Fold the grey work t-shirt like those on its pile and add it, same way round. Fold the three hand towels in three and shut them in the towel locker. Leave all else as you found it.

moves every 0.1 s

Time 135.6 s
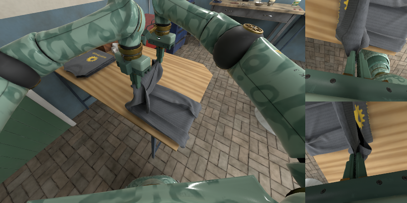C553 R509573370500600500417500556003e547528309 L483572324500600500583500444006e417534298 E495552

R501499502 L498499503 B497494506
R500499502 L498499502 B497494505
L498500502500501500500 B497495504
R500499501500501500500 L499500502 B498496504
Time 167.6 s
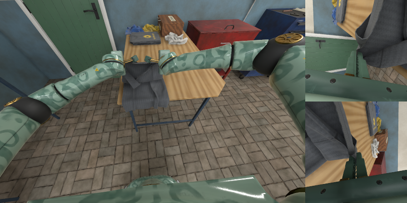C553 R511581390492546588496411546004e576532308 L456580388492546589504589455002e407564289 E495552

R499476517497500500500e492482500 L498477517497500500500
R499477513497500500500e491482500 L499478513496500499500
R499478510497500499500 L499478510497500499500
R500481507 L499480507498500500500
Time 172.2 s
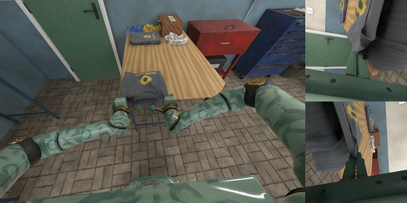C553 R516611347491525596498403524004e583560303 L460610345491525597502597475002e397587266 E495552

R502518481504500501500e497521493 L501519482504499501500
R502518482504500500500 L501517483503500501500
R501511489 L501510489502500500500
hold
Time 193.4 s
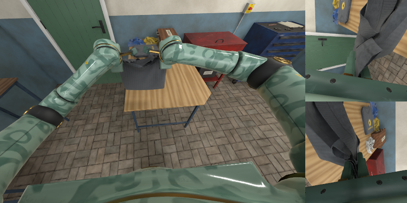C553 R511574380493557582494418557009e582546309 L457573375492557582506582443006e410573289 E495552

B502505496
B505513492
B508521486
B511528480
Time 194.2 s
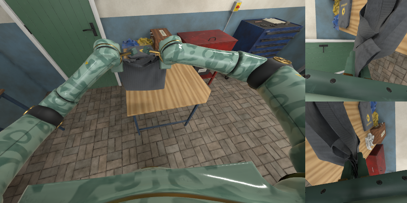C553 R511574380492557582494418557009e582546310 L457573375492557582505582443006e410573289 E495552

B525559459
B526562457
B527563456
B527565455
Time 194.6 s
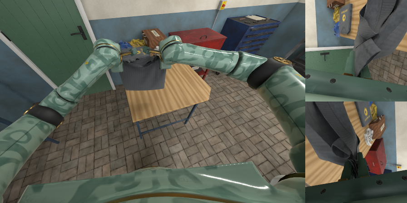C553 R511574380492557582494418557009e583546310 L457573375492557582506582443006e411573289 E495552

B528567453
B528565454
B527563456
B526561457
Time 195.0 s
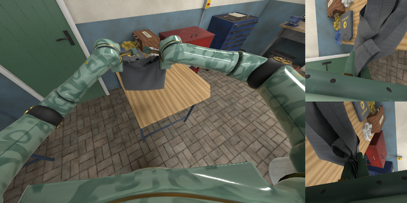C553 R511574380493557582494418557009e583546309 L457573375492557582506582443006e411573289 E495552

R502499499500500501500 B524557459
B522552464
B519547468
B517542471
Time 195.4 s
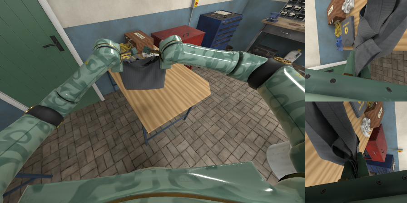C553 R511574380492557582494418557009e583546309 L457573375492557582506582443006e411573289 E495552

B514535476
B510526482
R502499499 B507518487
B504510493
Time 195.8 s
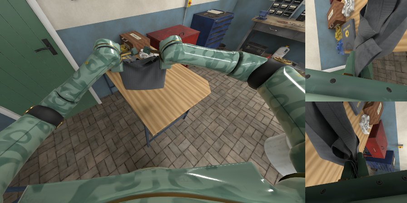C553 R511574380492557582494418557009e583546309 L457573375492557582506582443006e411573289 E495552

B502505497
B502505496
B505508493
B508514488
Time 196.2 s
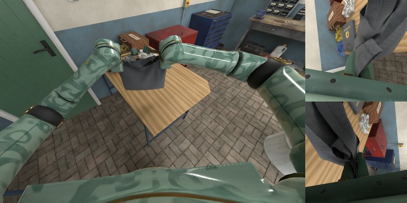C553 R511574380492557582495418557009e582546310 L457573375492557582506582443006e410573289 E495552

B510519484
B512524480
B515528477
B518533473
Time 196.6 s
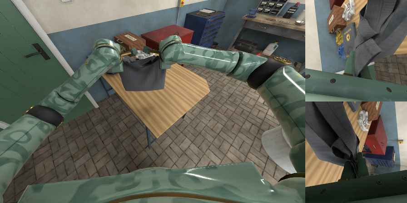C553 R511574380492557582495418557009e582546310 L457573375492557582506582443006e410573289 E495552

B520536470
B522540466
B523543464
B525546462
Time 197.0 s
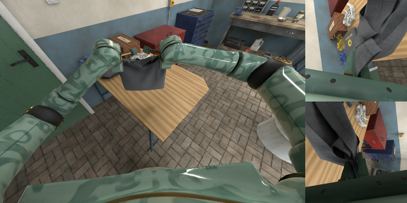C553 R511574380492557582495418557009e582546309 L457573375492557582506582443006e410573289 E495552

B526547461
B527548460
R501500500 B528550459
B528550459
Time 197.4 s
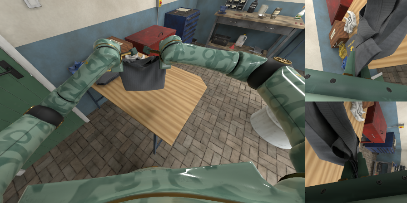C553 R511574380492557582495418557009e582546309 L457573375492557582506582443006e410573289 E495552

B528550459
B527549459
B526547461
B525545463
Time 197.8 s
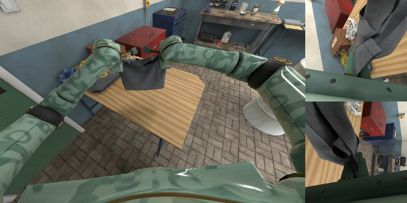C553 R511574380492557582494418557009e583546309 L457573375492557582506582443006e411573289 E495552

B524543464
B522540466
B520537469
B518533473
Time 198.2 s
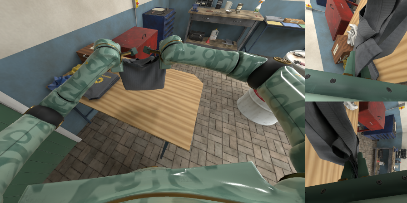C553 R511574380492557582494418557009e583546309 L457573375492557582506582443006e411573289 E495552

B516530475
B513525479
B510520484
B508515488
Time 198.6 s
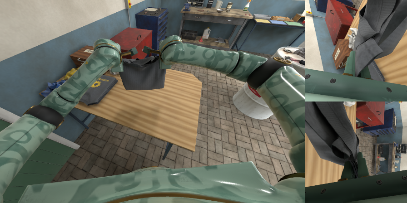C553 R511574380492557582494418557009e583546309 L457573375492557582506582443006e411573289 E495552

B505510492
B503505496
B502503499
B503506498
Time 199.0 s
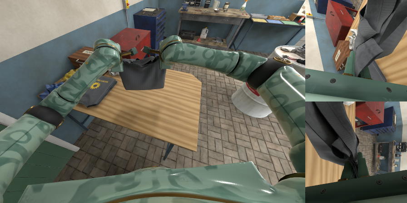C553 R511574380492557582495418557009e582546309 L457573375492557582506582443006e410573289 E495552

B505512497
B508518495
B510524494
B513529492
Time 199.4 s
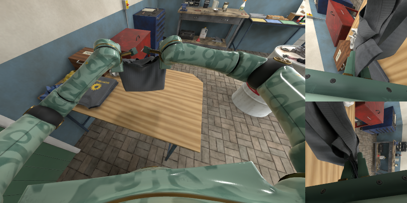C553 R511574380492557582495418557009e582546309 L457573375492557582506582443006e410573289 E495552

B515534491
B518539489
B520543488
B521547487
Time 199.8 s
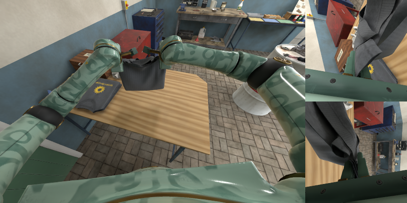C553 R511574380492557582495418557009e582546309 L457573375492557582506582443006e410573289 E495552

B522550487
B524552486
B526555485
B526557484
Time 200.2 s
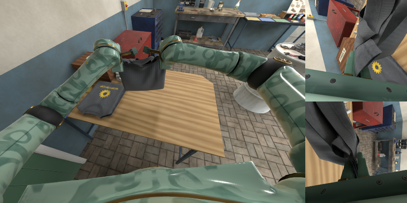C553 R511574380492557582494418557009e582546310 L457573375492557582506582443006e410573289 E495552

B527559484
B527558484
B527559484
B526558484
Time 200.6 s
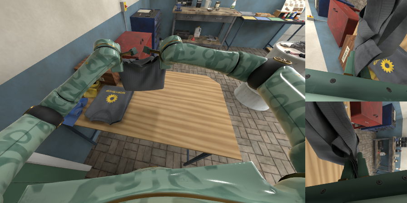C553 R511574380492557582494418557009e582546309 L457573375492557582506582443006e410573289 E495552

B526557484
B526557485
B524553486
B523550486
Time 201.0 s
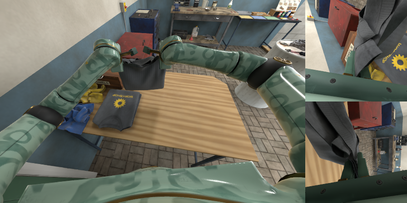C553 R511574380492557582494418557009e583546309 L457573375492557582506582443006e411573289 E495552

B521547487
B520543488
B518540489
B516535491
